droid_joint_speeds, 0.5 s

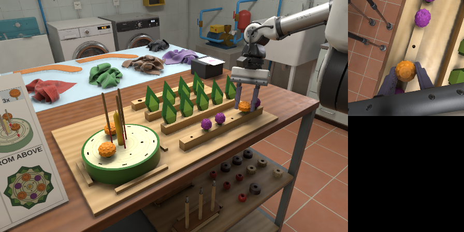R joints 86 106 -110 106 -57 74 69, 590 -217 903, -19 32 -93, 87 49 0, 38. Torso joints 678. Base. Camera 153 367 1273, 71 -50 -50, -59 -81 -3

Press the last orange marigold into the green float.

[0.00, 0.09, 0.30, 0.18, 0.13, 0.11, 0.31, 0.74, 0.001, 0.000, 0.000, 0.000]
